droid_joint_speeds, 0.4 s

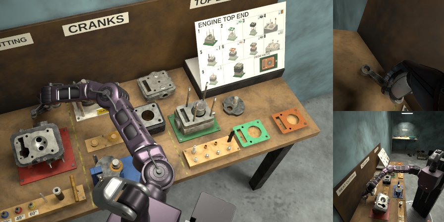R joints 96 42 -122 61 74 -44 61, 656 -350 53, 0 1 -100, 89 -46 0, 15, tips 12 27 104, 20 53 105, 5 55 105, -8 34 49, -18 34 44. Torso joints 579. Base. Camera -72 179 1210, 20 -52 -83, -91 -41 4

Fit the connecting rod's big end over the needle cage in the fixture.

[0.47, 0.20, 0.14, 0.40, 0.39, -0.21, -0.79, 1.00, 0.000, 0.000, 0.000, 0.000, 0.000, 0.000, 0.000, 0.000, 0.000, -0.001, 0.002, -0.003, 0.000, 0.000, 0.000, 0.005, 0.000, 0.000, 0.000]
